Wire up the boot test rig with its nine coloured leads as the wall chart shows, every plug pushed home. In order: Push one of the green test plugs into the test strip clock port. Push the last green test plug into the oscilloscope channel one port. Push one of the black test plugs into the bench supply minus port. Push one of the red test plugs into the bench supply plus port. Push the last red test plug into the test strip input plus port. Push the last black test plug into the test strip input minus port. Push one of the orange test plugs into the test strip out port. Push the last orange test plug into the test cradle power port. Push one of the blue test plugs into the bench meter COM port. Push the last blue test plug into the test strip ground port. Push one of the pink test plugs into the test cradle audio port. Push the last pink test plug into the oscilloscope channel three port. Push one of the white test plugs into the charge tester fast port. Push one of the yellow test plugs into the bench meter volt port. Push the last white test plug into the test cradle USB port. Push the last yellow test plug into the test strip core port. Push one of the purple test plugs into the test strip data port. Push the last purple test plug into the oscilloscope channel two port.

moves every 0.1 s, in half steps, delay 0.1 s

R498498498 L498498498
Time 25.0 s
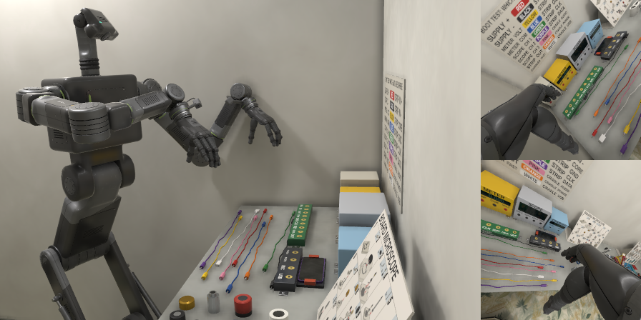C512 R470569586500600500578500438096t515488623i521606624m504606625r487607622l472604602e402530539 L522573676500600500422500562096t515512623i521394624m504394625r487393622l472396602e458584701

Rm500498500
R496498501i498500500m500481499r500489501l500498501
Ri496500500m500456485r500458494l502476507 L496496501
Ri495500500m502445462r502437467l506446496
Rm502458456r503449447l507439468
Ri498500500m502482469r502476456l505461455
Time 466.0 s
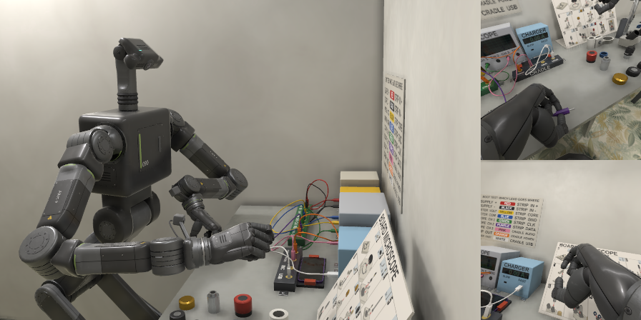C512 R511599483573554542567429476010t518529607i518564608m507544574r490540566l478539559e387597489 L469634563482589458406498535000t518464606i518443607m506455563r490458556l478458551e490609661

L575470525490466502500t500494497i501506497
L578480527490464502500
L577482525490462502500t501494497e501496521
L577482525487462500500e502494518
L577484525489462500500e501496515
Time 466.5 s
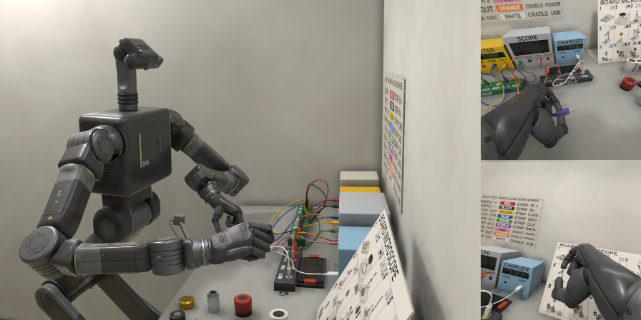C512 R511599483573554542567429476010t518529607i518564608m507544574r490540566l478539559e387597489 L489625569495584446400497504000t517464606i519443607m506455562r490457556l478458551e491607667

L579488524490462502500e499500509
L576490521490462502500e499500503
L579494522492462501500e499500498
L579496522492462501500e500500494
L578500520494462500500e500502489
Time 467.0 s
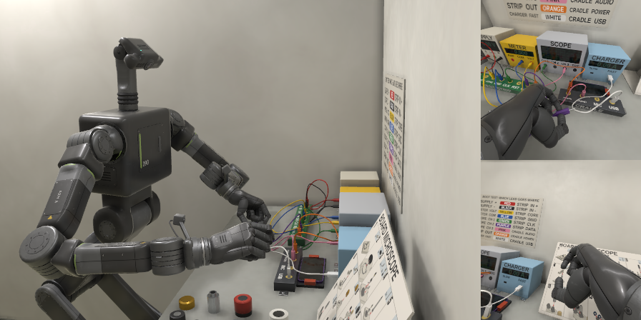C512 R511599483573554542567429476010t518529607i518564608m507544574r490540566l478539559e387597489 L511622574515579441405495469000t518464606i519443607m506455562r490457556l478458551e492606670

L580502520494462502500e503502484
L577504518494462502500t500493496i501507496e503500480
L577506518494462502500t500494497i501506497e504498477
L580506520494462500500t500493496i501507496e506496475
L580504520494462500500t501494497i501506497e506496470
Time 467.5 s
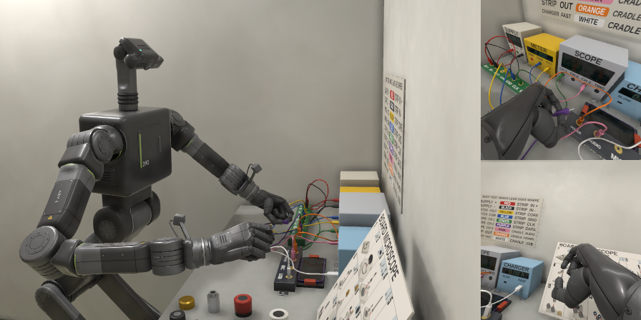C512 R511600483573554542567429476010t518529607i518564608m507544574r490540566l478539559e387597489 L533623579533576445421490439000t518464605i519443607m506455562r490457556l478458551e492606665

L575506519494462502500t501492496i501508496e508494463
L572508516497462503500t501493497i501507496e509490456
L556514513505464507500t501490496i502509496
L537520508515468512500t501488494i502510494
L520526503521472516500t502487493i503512493
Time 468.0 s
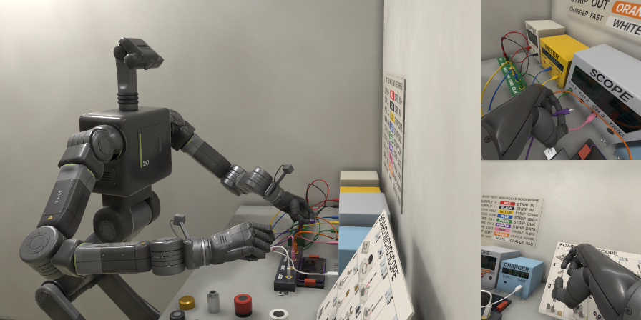C512 R511600483573554542567430476010t518529607i518564608m507544574r490540566l478539559e387597489 L554626584548577458447487416000t518464606i519443607m506455562r490457556l478458551e494604655

L511528500523474517500t502488494i502511494
L508530499523476517500t501489495i502510495
L508528499523478517500t501493497i502507497
L518524496518482515500
L528518494515486512500e509454437
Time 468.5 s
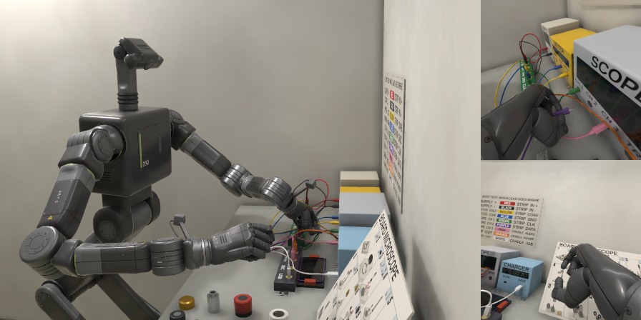C512 R511600483573554542567430476010t518529607i518564608m507544574r490540566l478539559e387597489 L558635585542590486470499404000t517464606i519443607m506455562r490457556l478458551e495599636

L532510495t501492496i501508496e515452454
L532502495503498501500t501490495i500510495e512460470
L519498499t502488494i501511494e507476485
Lt502487493i502513493
Lt501490495i502509495
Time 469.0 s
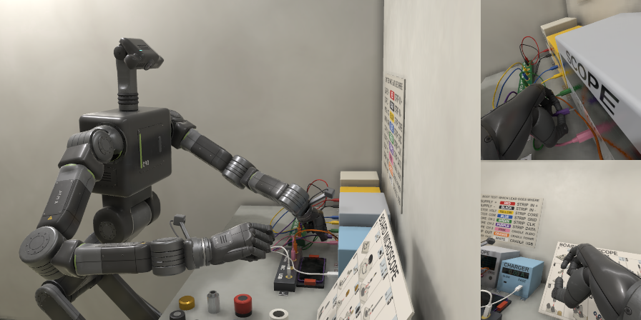C512 R511600483573554542567430476010t518529607i518564608m507544574r490540566l478539559e387597489 L565638583538592496477505403000t517464606i518443608m506455562r490457556l478458551e497589626

L499498503t501493496i501507496
hold
Lt501492496
hold
L500498500500498500500
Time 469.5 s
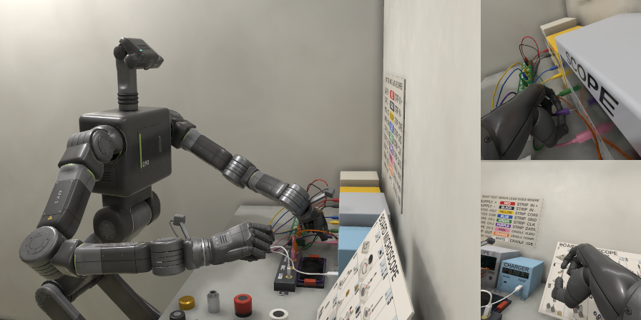C512 R511600483573554542567430476010t518529607i518564608m507544574r490540566l478539559e387597489 L565638583538592495477505403000t518464606i520443608m506455562r490457556l478458551e498588626

L500498500499490498500
L501496497498484494500
L501498497498484494500e495478470
L499496498498486494500
L500496500
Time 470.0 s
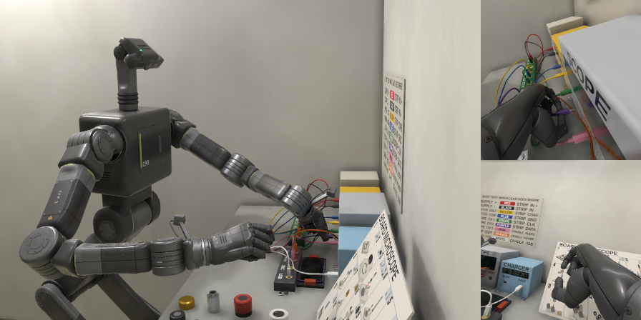C512 R511600483573554542567430476010t518529607i518564608m507544574r490540566l478539559e387597489 L565638582541591498486504401000t518464606i520443608m506455562r490457556l478458551e496585621

L501498502e501488491
L503498501e504486494
L505496502e504486492
L504498500e500488489
L506496500e497486486
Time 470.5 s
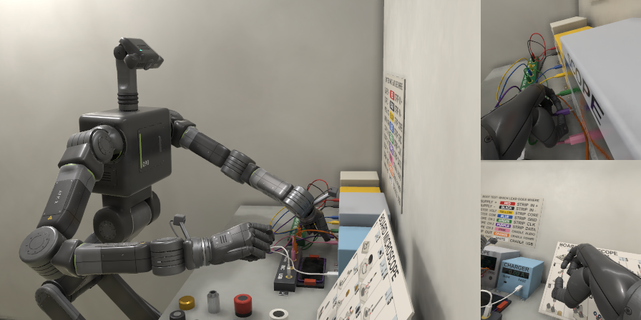C512 R511600483573554542567430476010t518529607i518564608m507544574r490540566l478539559e387597489 L566638582542591499489504401000t518464606i520443608m506455562r490457556l478458551e497582618

L504498500e497488486
L503498501e498490488
L503496501e499494492
Li500508496
Lt502490495i501510495
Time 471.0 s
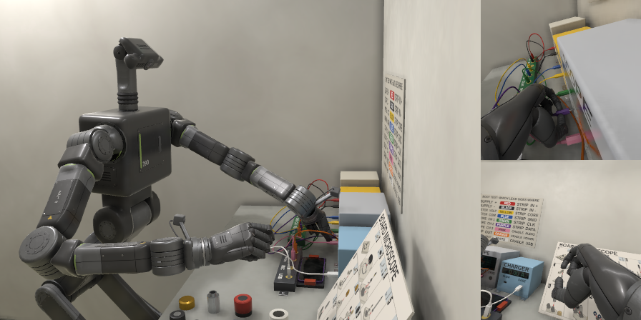C512 R511600483573554542567429476010t518529607i518564608m507544574r490540566l478539559e387597489 L568638581542591499489504401000t517464606i520443608m506455562r490457556l478458551e497580616

Lt502488494i502511494
L500498504t502486493i502513493
Lt502485491i501515491
Lt502484491
Lt503483490i499516489
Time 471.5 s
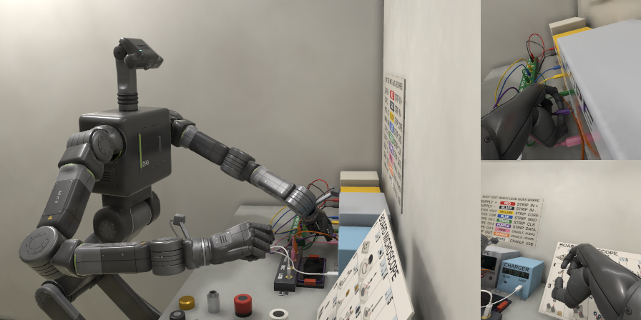C512 R511600483573554542567429476010t518529607i518564608m507544574r490540566l478539559e387597489 L568638582542591499489504401000t517463606i523443608m506455562r490457556l478458551e497580617

Lt503487493i501513492
Lt502491496i501509495
L501498502t502493497i501508496
L504498500t502491495i501510494
L508498499t502492496i501508496
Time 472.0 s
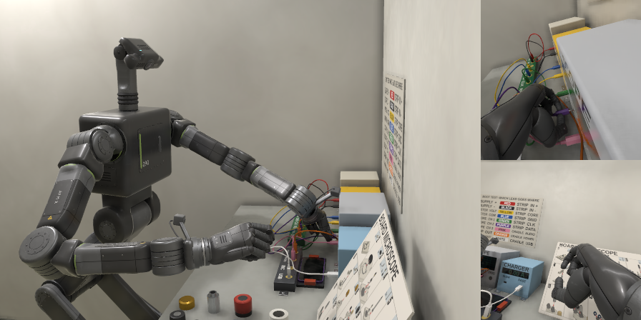C512 R511600483573554542567429476010t518529607i518564608m507544574r490540566l478539559e387597489 L568638581542591499489504401000t516464606i519443608m506455562r490457556l478458551e497580616

L512498498t502490495i501510495
L512496498t503489494i502511494
L508496499t503487493i502513493e466464442
L507494502t504486492i502514491e469468450
Lt504485492i499516490e483484476
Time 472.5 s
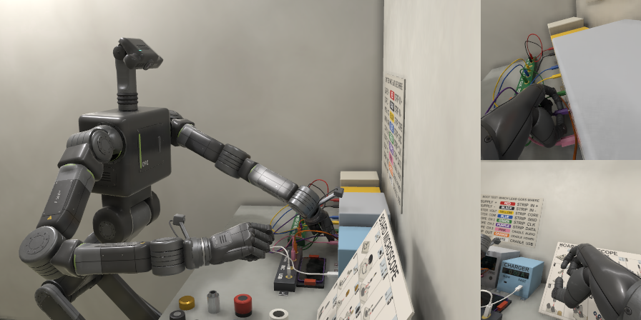C512 R511600483573554542567429476010t518529607i518564608m507544574r490540566l478539559e387597489 L570638581542591499490504401000t515463605i523442608m506455562r490457556l478458551e492574607

Lt505484491i502517489
hold
hold
hold
L502498506
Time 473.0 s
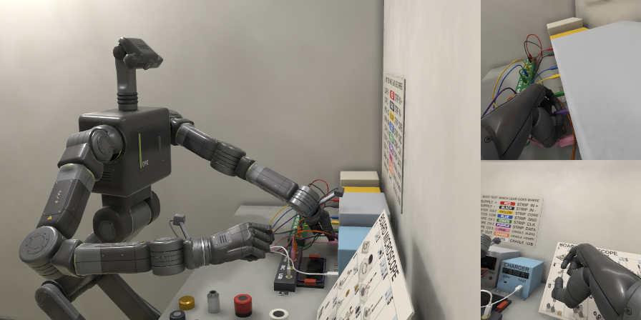C512 R511600483573554542567429476010t518529607i518564608m507544574r490540566l478539559e387597489 L570638581542591499489504401000t514463605i518443608m506455562r490457556l478458551e489572603

hold
L505498507
hold
hold
hold
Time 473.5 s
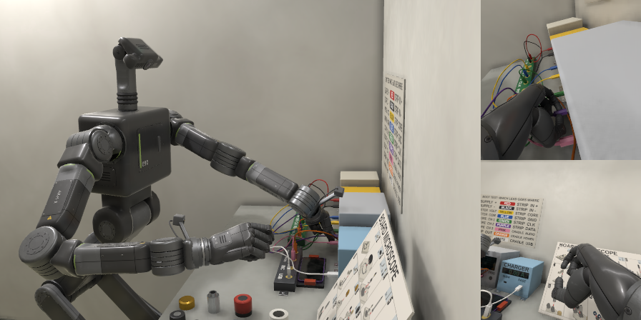C512 R511600483573554542567429476010t518529607i518564608m507544574r490540566l478539559e387597489 L570638581542591499489504401000t514463605i518443608m506455562r490457556l478458551e489572603

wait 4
L505500507
L505502509
hold
hold
hold
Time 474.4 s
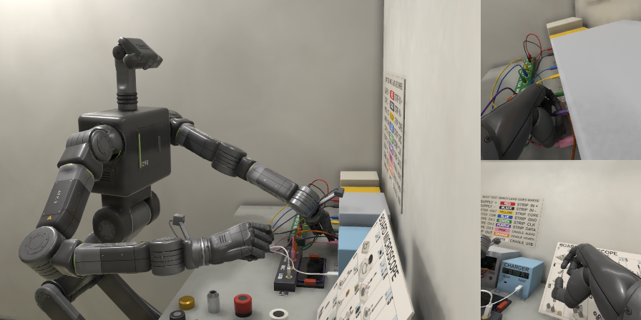C512 R511600483573554542567429476010t518529607i518564608m507544574r490540566l478539559e387597489 L570638581542591499489504401000t514463605i518443608m506455562r490457556l478458551e490573605

L507502506496500501500e530518540
L505500507491500503500e548530572
L506498511489500504500e541522566
L507498508488500502500e523508540
L508500505488500502500e516500526
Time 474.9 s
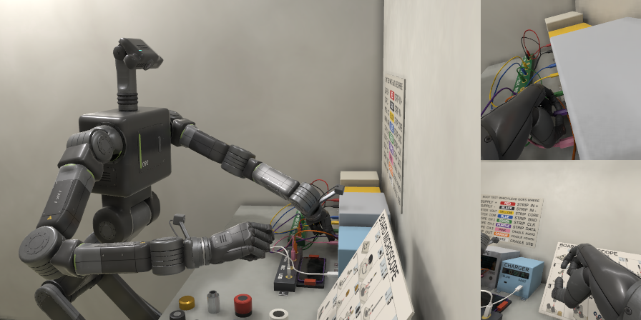C512 R511600483573554542567429476010t518529607i518564608m507544574r490540566l478539559e387597489 L570638581541591493489498401000t513463605i519443607m506455562r490457556l478458551e497577616

L508498505489500504500e513496519
L510498505e506492504
L512500504e500490494
Le498492490
hold
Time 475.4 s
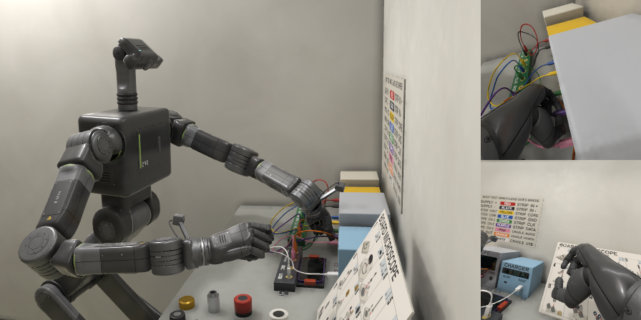C512 R511600483573554542567429476010t518529607i518564608m507544574r490540566l478539559e387597489 L571638581539591488489492401000t513463605i518443607m506455562r490457556l478458551e500577620

hold
hold
L501500508
L497502510i503515491m500500501
L497502510t505489494i502510494m500501503r500501502l500501501
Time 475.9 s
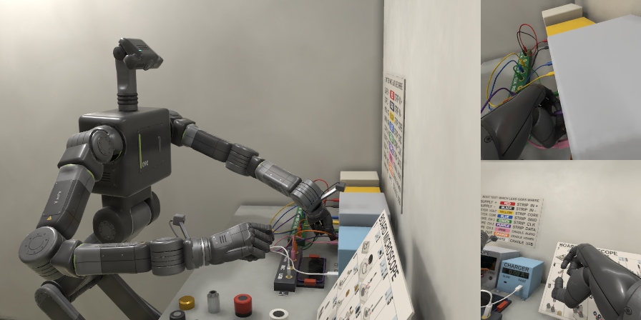C512 R511600483573554542567429476010t518529607i518564608m507544574r490540566l478539559e387597489 L571638581539591488489491401000t514463605i519443607m506455562r490457556l478458551e501577620

Lt504498499i500500498m500502507r500503506l501501503
Lt503506500i499493500m500499508r500502507l501502507
Lt503506501i499492501m500500509r500501505l500501505
Lt503506501i499492501l500501503
Li499493501r500500502l500500502
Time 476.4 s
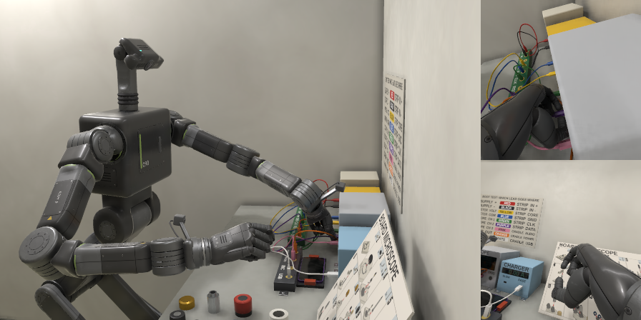C512 R511600483573554542567429476010t518529607i518564608m507544574r490540566l478539559e387597489 L571638581539591488489492401007t517469606i518439607m507456572r490459563l478461557e501578621

Lt500501500r500500502
Lt499499500i499495501r500500502l500500502
Lr500500502
hold
Li499498501r500501501
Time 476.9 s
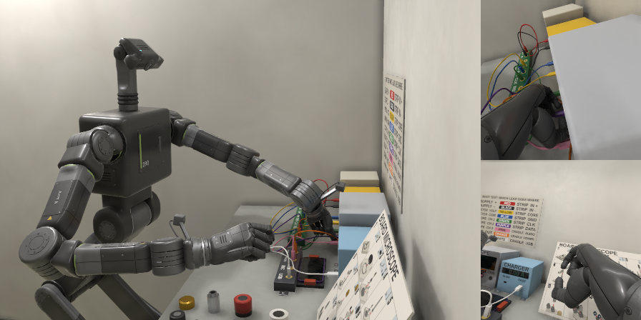C512 R511600483573554542567429476010t518529607i518564608m507544574r490540566l478539559e387597489 L571638581539591488489492401010t517470606i517434607m506456574r490459566l478461559e501577621

hold
L500500506497500499500
L500486506492506496500
L499468509486512492500i500499501
L494450513481514488500i500500501
L487438511475516486500i500502500
L482430509474518482500
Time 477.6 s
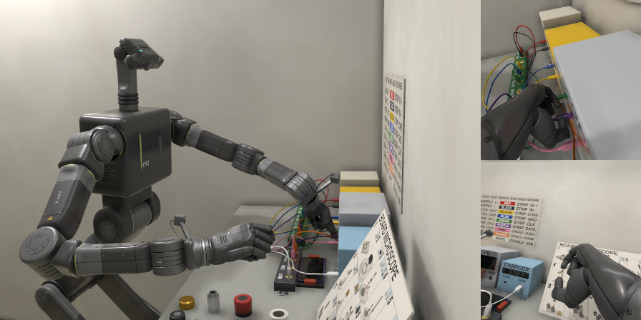C512 R512600483573554542567430476010t518529607i518564608m507544574r490540566l478539559e387597489 L571632582543587478482484403011t517470606i517433609m506456574r490460566l478461559e506579635

L479426508475518479500i500502499e517496586
L480416503477520479500e514484574
L487404499484524480500e513474557
L497396492496528482500e514462533
L508392486508530486500e517448511
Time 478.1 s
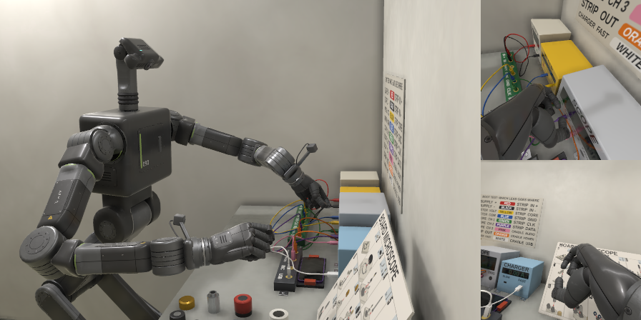C512 R511600483573554542567429476010t518529607i518564608m507544574r490540566l478539559e387597489 L567610582551572452460471413010t517470606i517435608m506456574r490460566l478461559e511577656

L516394481517530489500e517440494
L521394477523528492500e515432482
L521398477525528493500e513430476
L520398480525528493500e509432478
L520398480524528491500e504434477
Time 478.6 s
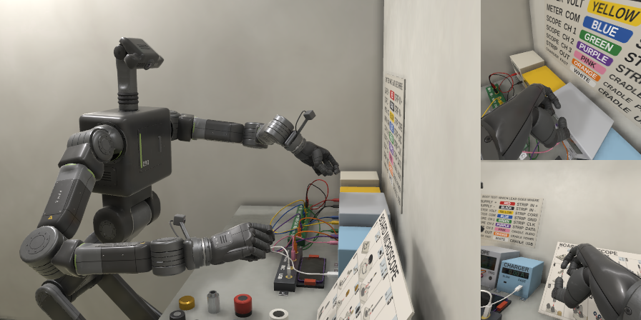C512 R511600483573554542567429476010t518529607i518564608m507544574r490540566l478539559e387597489 L571582576545575451436488424010t517470606i517435608m506456574r490460566l478461559e515560655

L521396477523528492500e500434477
L520398480523528492500e497434475
L520396478524528491500e493432475
L521398477524528491500
L521400477524528491500
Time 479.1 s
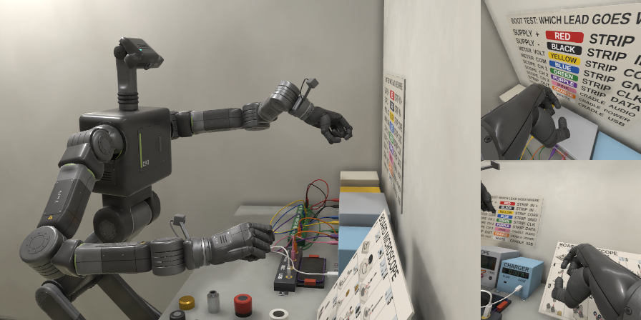C512 R511600483573554542567429476010t518529607i518564608m507544574r490540566l478539559e387597489 L577555570538582458418509443010t517470606i517435608m506456574r490460566l478461559e515542648

L520398480523528492500
L518400480523528492500
L516410481521526492500
L513424484519522493500
L511440490515516494500
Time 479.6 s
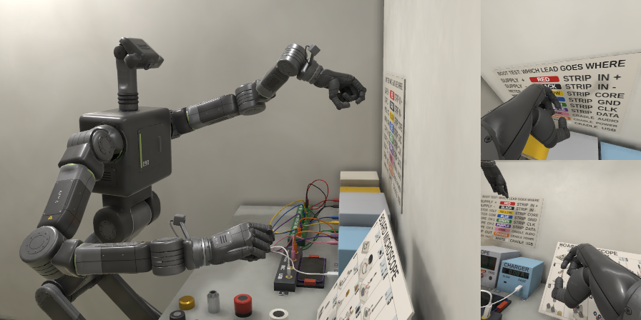C512 R511600483573554542567429476010t518529607i518564608m507544574r490540566l478539559e387597489 L582530564534588467408524470010t517470606i517435608m506456574r490460566l478461559e510526637

L508454493509512495500
L504474499505506496500
L501490502
hold
hold
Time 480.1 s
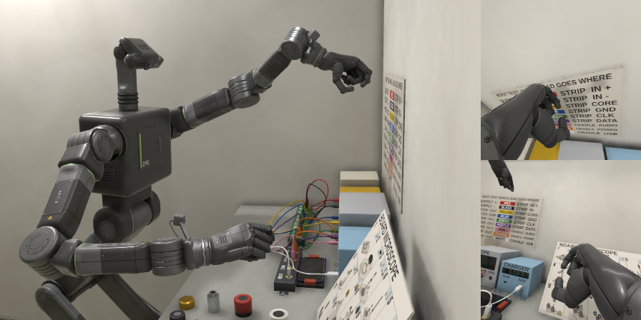C512 R511600483573554542567430476010t518529607i518564608m507544574r490540566l478539559e387597489 L584520561534590472406529481010t517470606i517435608m506456574r490460566l478461559e505520630

hold
hold
L498498505
hold
L498498505
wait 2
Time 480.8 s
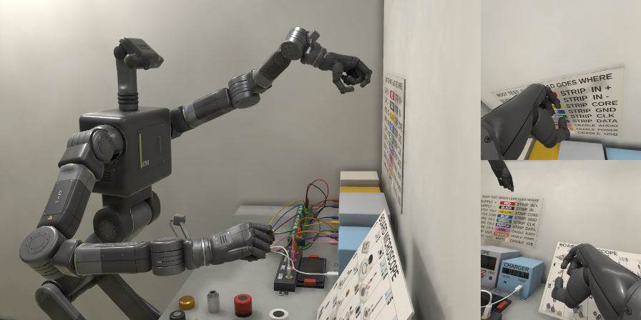C512 R511600483573554542567429476010t518529607i518564608m507544574r490540566l478539559e387597489 L584520561534590472406529481010t517470606i517435608m506456574r490460566l478461559e505520631

hold
hold
hold
hold
hold
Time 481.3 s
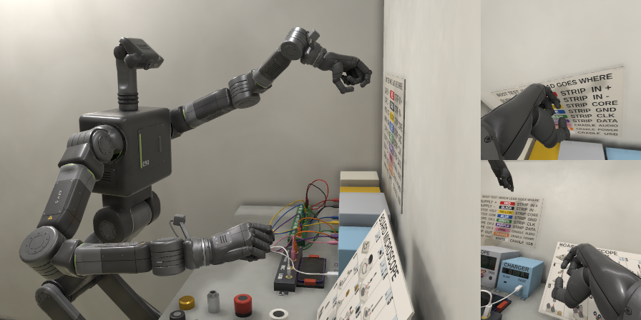C512 R511600483573554542567430476010t518529607i518564608m507544574r490540566l478539559e387597489 L584520562534590472406529481010t517470606i517435608m506456574r490460566l478461559e505520631

hold
hold
hold
hold
hold
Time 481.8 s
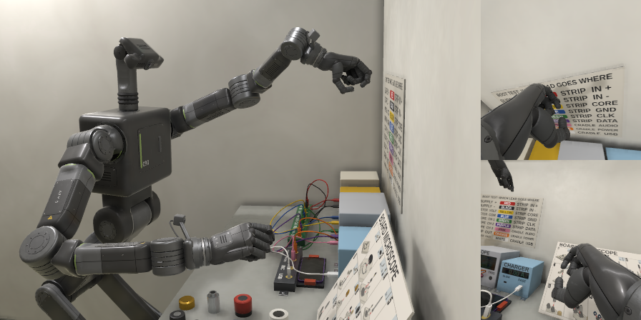C512 R511600483573554542567430476010t518529607i518564608m507544574r490540566l478539559e387597489 L584520562534590472406529481010t517470606i517435608m506456574r490460566l478461559e505520631

done
